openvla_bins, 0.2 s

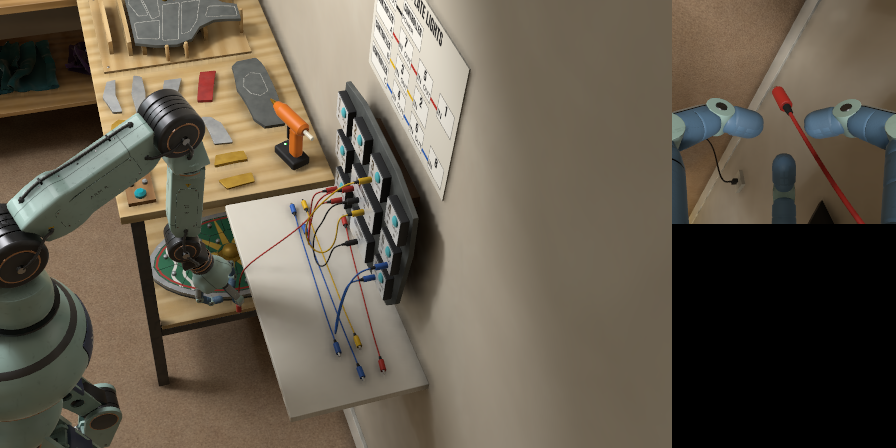R -254 174 2142, 33 55 77, 90 -43 -8, 33, tips 0 -25 133, 21 12 132, -21 12 133. Base. Camera 2425, 5 -67 -74

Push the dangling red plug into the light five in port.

128 131 131 128 128 128 59 128 128 128 128 128 128 128 128 128 128 128 128
